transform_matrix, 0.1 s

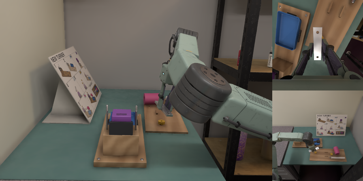R 578 -249 96, 21 -13 -97, -91 -40 -14, 24. Base. Camera 636 628 392, 5 -96 -27, -100 -6 3
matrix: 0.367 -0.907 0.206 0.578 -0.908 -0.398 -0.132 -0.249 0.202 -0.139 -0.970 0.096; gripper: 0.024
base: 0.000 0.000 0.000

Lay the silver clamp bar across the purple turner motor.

matrix: 0.604 -0.746 0.280 0.616 -0.743 -0.655 -0.140 -0.201 0.287 -0.123 -0.950 0.128; gripper: 0.012
